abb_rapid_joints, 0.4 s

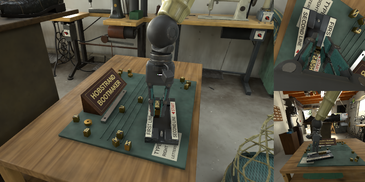R joints 133 -16 35 97 -13 -32 128, 644 240 85, -2 17 -99, 99 13 0, 17. Torso joints 499. Base. Camera 584 729 432, 22 -84 -50, -97 -25 0
MoveAbsJ [133.5,-15.8,35.3,97.2,-12.9,-32.1,128.3], vmax, fine, tool0;
g_MoveTo 17.1;
Set_torso [498.8];
Set_base [0.0,0.0,0.0];

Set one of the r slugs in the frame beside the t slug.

MoveAbsJ [132.1,-16.0,35.0,97.2,-14.0,-31.0,128.9], vmax, fine, tool0;
g_MoveTo 11.3;
Set_base [0.2,0.0,0.0];
